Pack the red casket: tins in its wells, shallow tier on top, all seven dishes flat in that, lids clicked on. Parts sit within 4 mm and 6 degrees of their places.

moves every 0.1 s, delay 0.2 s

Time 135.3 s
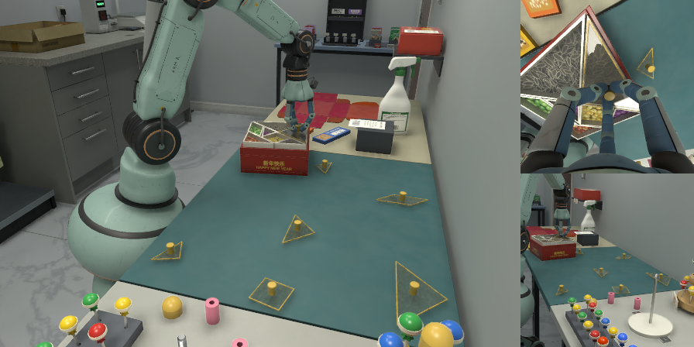C526 R534602545503600500533499406008t500492646i511507646m488508645e468500501

Rt500490500i506504500m493504500
Rt500489500i507504500m492504501
Ri504502500m495502501
Rt500497501m500499501
R500499500t500495501i504502501m498501501
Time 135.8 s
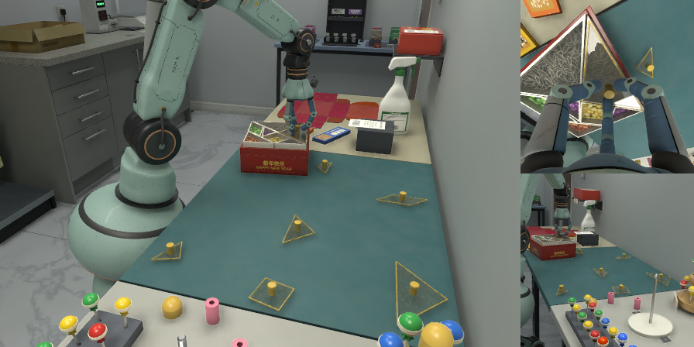C526 R534601545503600500533499406027t500481646i518511646m480512646e468500501

R500496500i504502500m498501500
R500491500t500496500
R500483499
R501477497500498500500
R503482488500493500500
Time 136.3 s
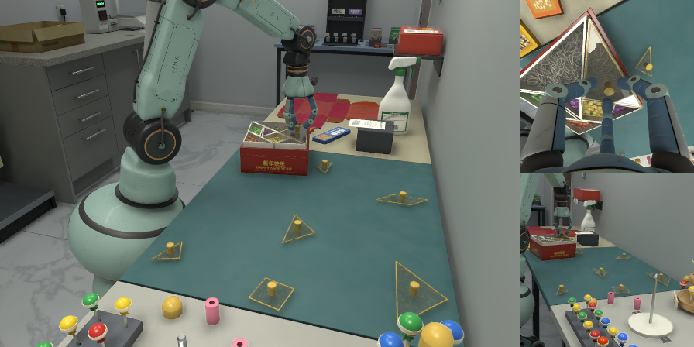C526 R534598545503600500533499406035t500474647i522513646m478513646e467500500

R507490476499487500500
R512496461499478501500
R515499448499470501500
R517501440499466501500
R517500437499464500500
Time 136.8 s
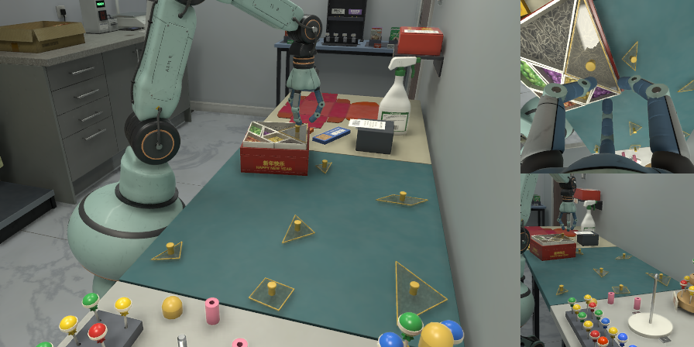C526 R538591532502600500556499417036t500474647i523513646m478513646e463498496

R518500437499463500500
R518500436498463500500
R518501437498464500500
R518501436498463500500
R519501436498463501500
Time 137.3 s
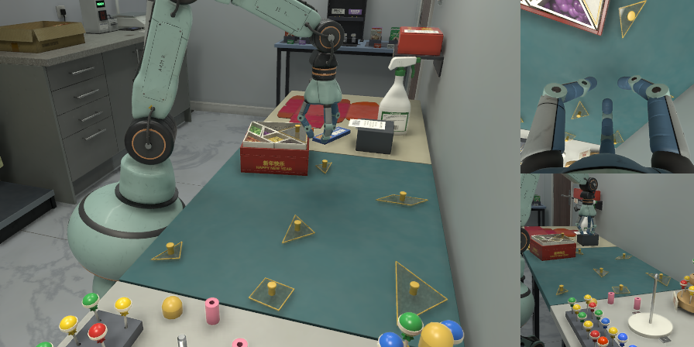C526 R547591497502600501596498471036t500474647i523513646m478513646e463498492

R519500436498463501500
R519501437499463500500
R518501436499463500500
R519501436499463500500
R519501437499464500500
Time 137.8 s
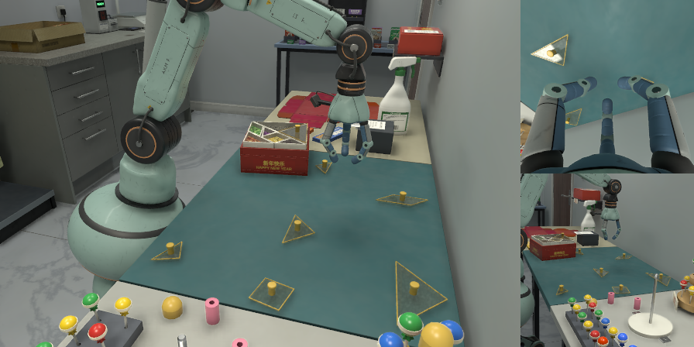C526 R556591462501600501592498539036t500474647i523513646m478513646e473502486

R519501436499463500500
R519504436499463500500
R519513436499463500500
R519523436499463500500
R519533436499464500500
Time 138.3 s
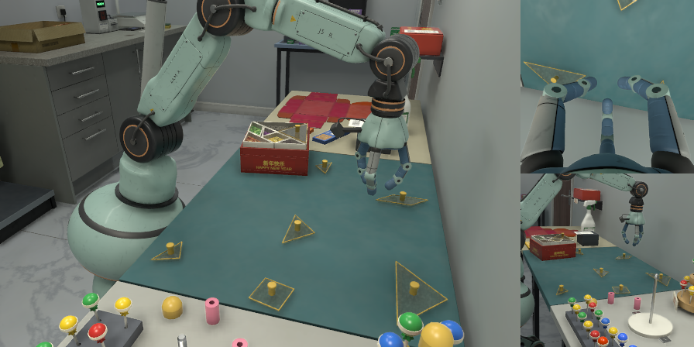C526 R565592427500600502546498589036t500474647i523513646m478513646e489513472

R519541439499465500500
R516542448499470499500
R513537459499476499500
R508525476499485499500
R504515488499493500500
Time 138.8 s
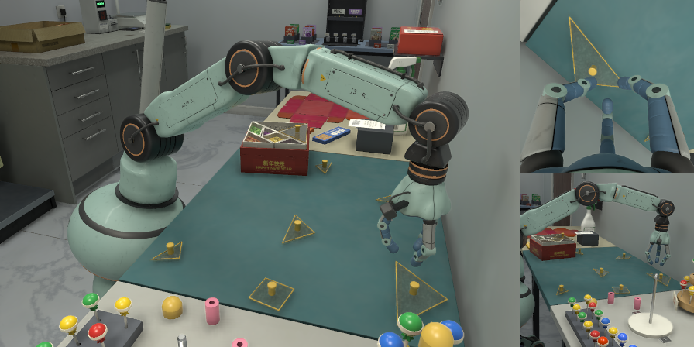C526 R572611396499600501486498599036t500474647i523513646m478513646e503537450

hold
R501501500500499499500
hold
R501500500500500500500
R501500500
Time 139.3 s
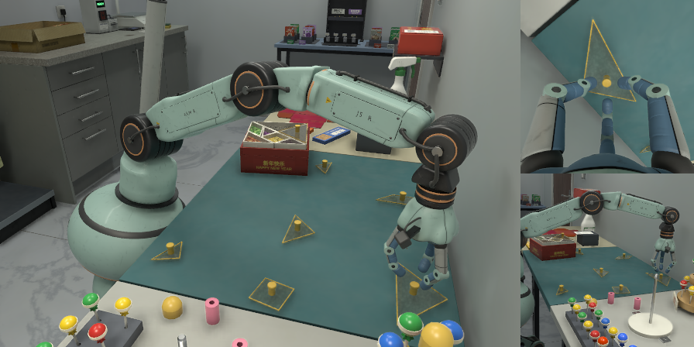C526 R574616391500600501476499597036t500474647i523513646m478513646e506546444

hold
R500501500t500505500i497498500m504498500
R500503500
R500507500t500505500i497498500m504498500
R500512500t500505500i496498500m504497500
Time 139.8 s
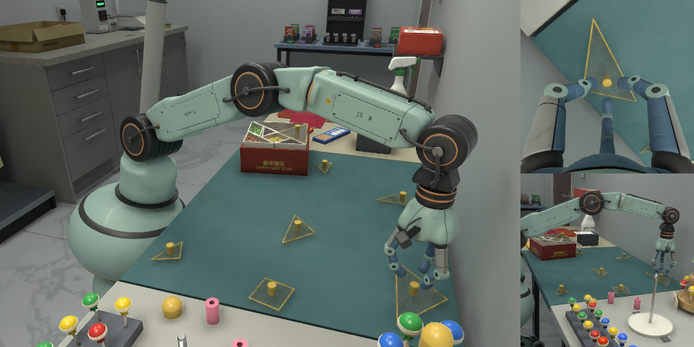C526 R574616391500600501476499597032t500477647i521512646m479512646e506546444

R500516500t500505500m504497500
R500514500t500505500i496498500m504497500
R500510500t500505500i496498500m504498500
R500505500t500505500i496498500m504498500
R500503500t500505500i496498500m504498500
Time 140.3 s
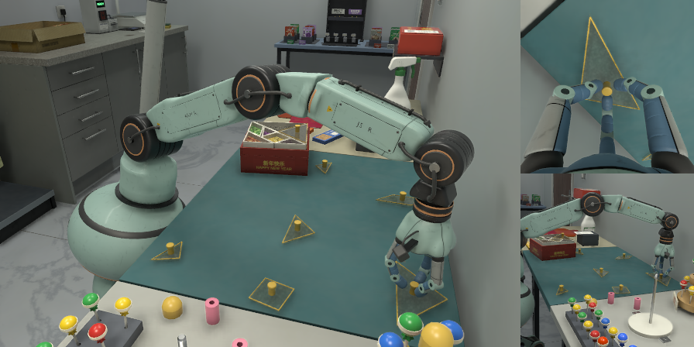C526 R574623391500600501476499597019t500484647i516510646m485508647e507548444

Rt500505500i496498500m504497500
R500502500t500500499i496497500m500499500
Rt500503498i498498499m503498498
Rt500508496i492495495m510494494
Rt500513494i487493492m516491491
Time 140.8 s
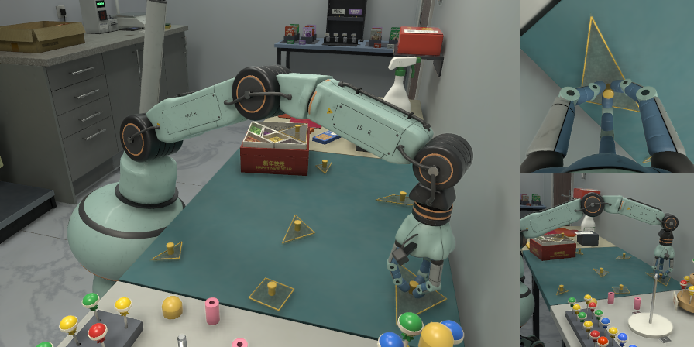C526 R574624391500600501476499597011t500488647i512507647m488507647e507548444

hold
R500500500t500509496i490494494m512493494
R500497501
R499491502500501500500m512493493
R497477508500503500500
R494465517500504500500
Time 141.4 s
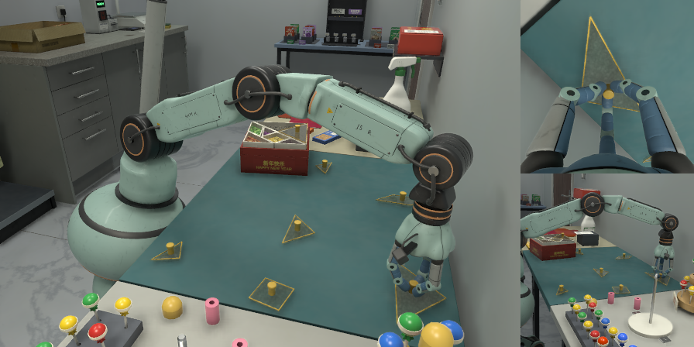C526 R574623391500600501476499597008t500490646i512507646m489507647e507548444

R490456532500507500500
R485453546500511500500
R481452557500514500500i488494493
R479454561500515501500t500511494i487493492m514492491
R479465562500514501500t500512493i485492491m516491490
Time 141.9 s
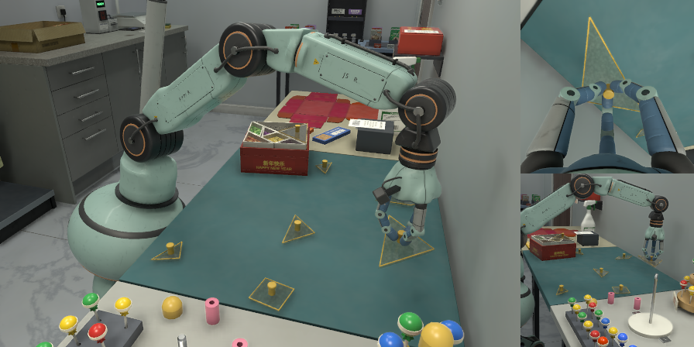C526 R569603407501600501490500599008t500490646i512507646m489507647e500530455

R479476562501514501500m516490490
R479488562501515501500
R479496562501515500500t500512494
R479500562501515500500
R479500561501515501500
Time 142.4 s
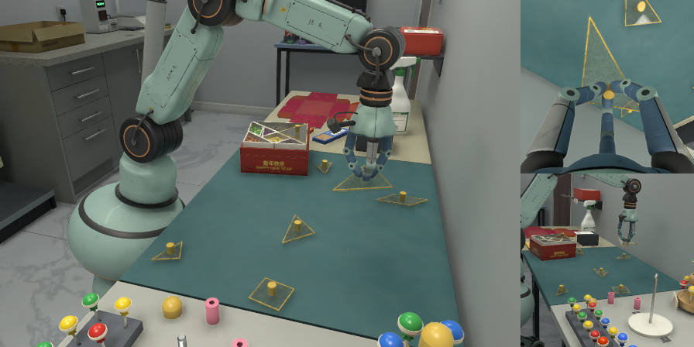C526 R559589441500600500518500598008t500490646i511507646m489506646e483508476

R479500562501515501500
R480500562501515500500
R480500562501514500500
R479500562501514500500
R480499562501515501500
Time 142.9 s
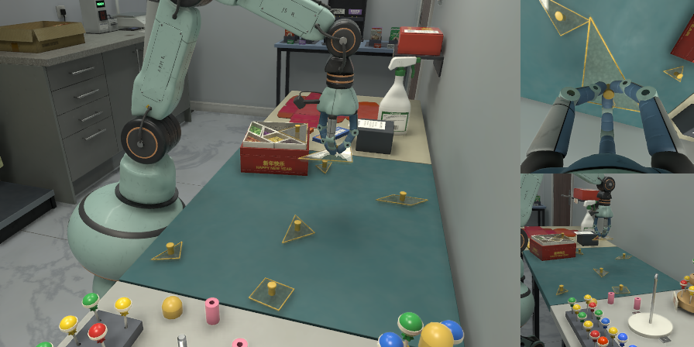C526 R548589475501600500544499590008t500490646i511507646m489506646e467500489

R480499562501515501500
R480500562501515500500
R480500562501515500500
R480500562501515500500
R480500562501515500500
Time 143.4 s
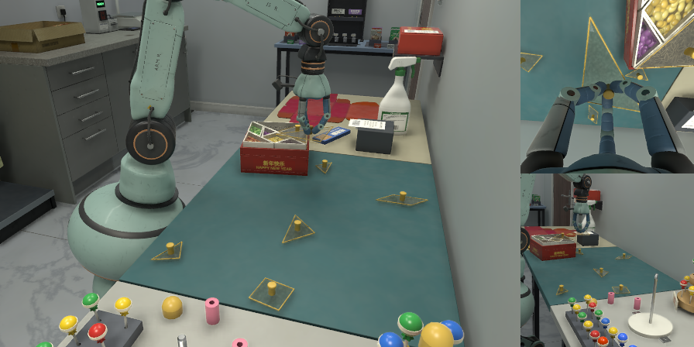C526 R537589509500600500567500574008t500490646i511507646m489506646e457497492

R480500563501515500500
R481500563502514501500
R482502561502514501500
R482505557501514500500
R485513548501511500500
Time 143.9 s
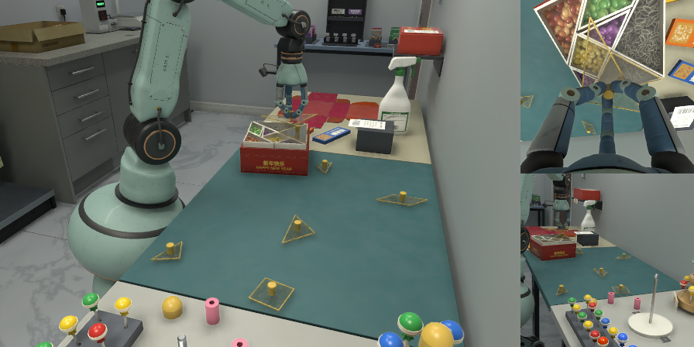C526 R527589542500600500585500553008t500490646i511507646m489506646e459497494

R489520535501508500500i484492491
R494518520
R498512509501502501500
R499506502t500510495i486494492m514492491
R500502500501500500500t500508496i489495494m512494493
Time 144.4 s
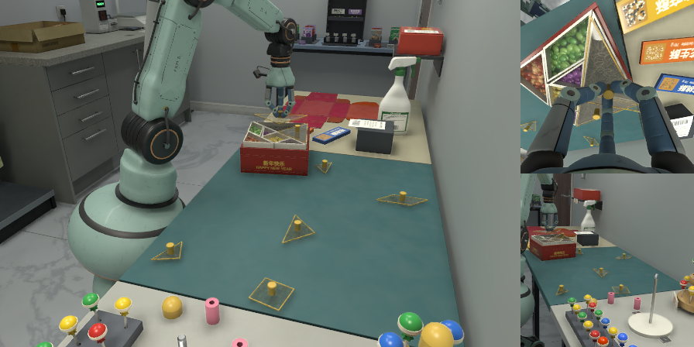C526 R521596561500600500592500539008t500490646i511507646m489506646e465500503

hold
Rm512493493
hold
R500502500499500500500
R499503500
R498504500499500500500
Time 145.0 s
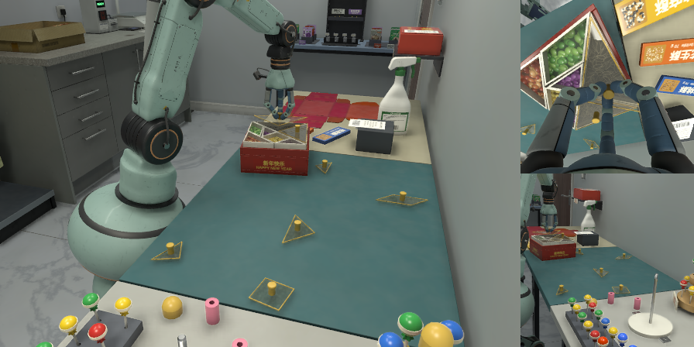C526 R521597562500600501592500539008t500490646i511507646m489507646e466500503

R499505500
R500507500
R500509500
R500509500
R500509500
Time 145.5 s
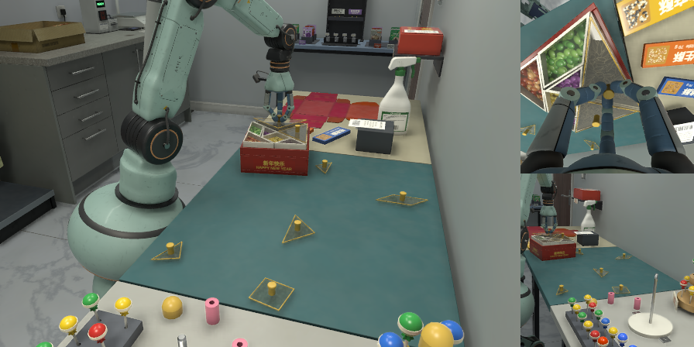C526 R521600562500600499592500539008t500490646i511507646m489507646e466500504

R500511499i488494494m513493493
R499513499t500509496i487493493m515492492
R500513500t500511494i486491492m515491491
Rt500512494i485491491m516490490
hold
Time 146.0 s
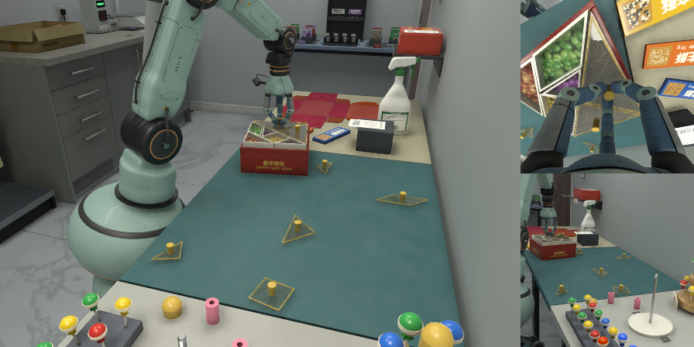C526 R521602561500600500592500538008t500491646i511507646m489507646e467501505

Rm516490491
R500511500t500509496i489493494m512492494
R500505500t500503499i496497498m504497498
R500499500t500499500i501500500m499500500
R500497500t500497500i502502500m498502500
R500497500t500495500i504502500m496502500
Rt500490500i507504500m493504500
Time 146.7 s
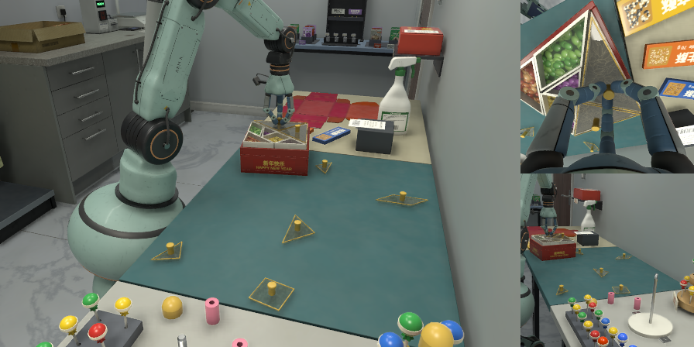C526 R521602562500600499592500538011t500489646i513508646m487508646e467501505

Ri506503501m495503501
R500499500i502501501m497501501
Rt500498501
Ri500499500
hold
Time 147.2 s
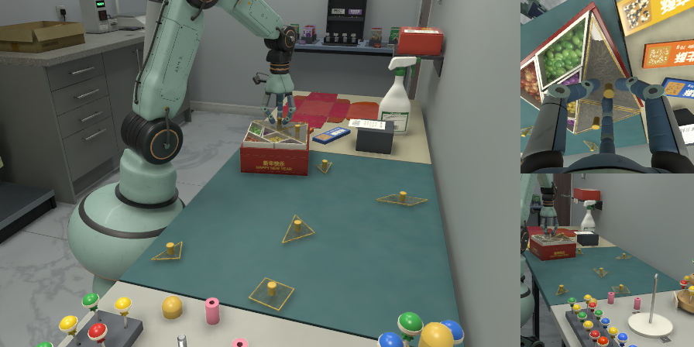C526 R521601562500600499592500539027t500479646i519511646m481511647e467501505

R500498500t500496500i504502500m496502500
R500494500
R500488499
R501482498
R507483494500498500500t500499500
R514491487500494500500
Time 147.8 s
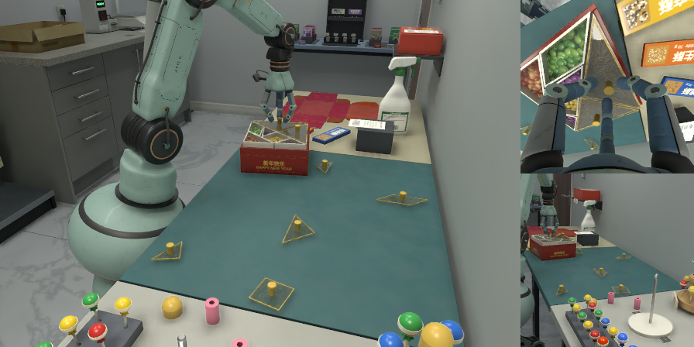C526 R521598561500600499592500539034t500475647i522513646m478512647e466500504

R523498479500490500500
R531500471500487500500
R537500465500485500500
R539500464500484500500
R538506464500483500500
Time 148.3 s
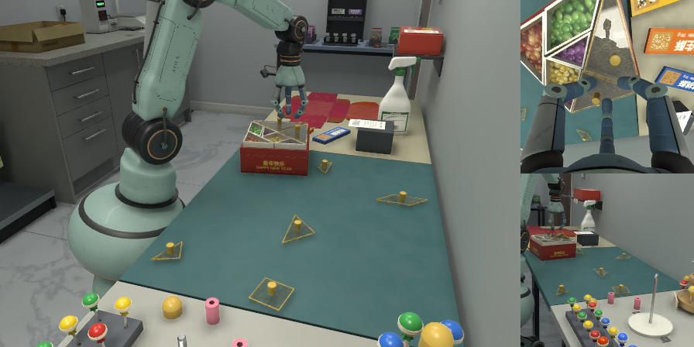C526 R530593552500600500586500551036t500474647i522513647m477513647e466500501

R538513465500483499500
R533524469500486499500
R526534475500489500500
R518539483499492499500
R509538492499496499500
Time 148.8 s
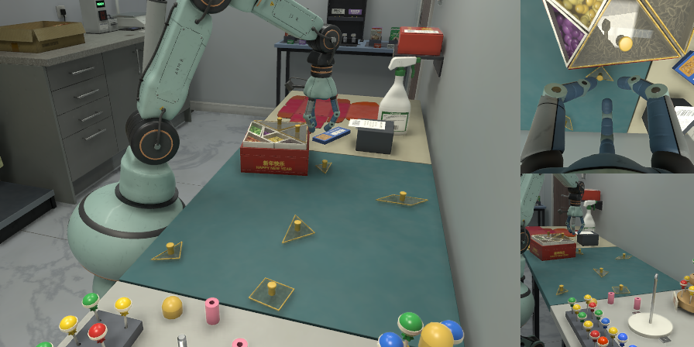C526 R550599533499600501567499574036t500474647i522513647m477513647e475504501

R502529498
R500517499
R500508500
hold
hold
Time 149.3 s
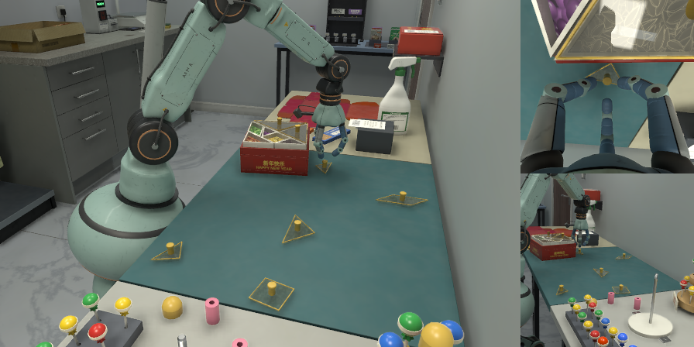C526 R555616528499600501562500579036t500474647i522513647m477513647e484508502

hold
R499503500t500505500i496498500m505497500
R499507500
R500512500t500505500i496498500m505497500
R500515500t500505500i496497500m505497500
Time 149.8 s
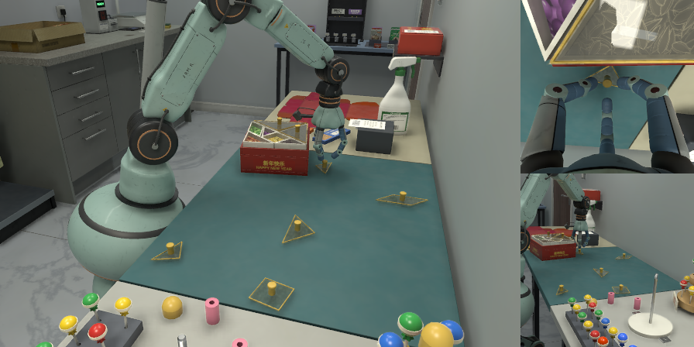C526 R555617528500600501562500579031t500476647i521512647m479511647e485509502

R500513500501499500500t500505500i496497500m505497500
R500510500t500505500i496497500m506497500
R500506500t500505500i495498500m506497500
Rt500505500i495498500m506497499
R500501500t500505500i495498500m506497499
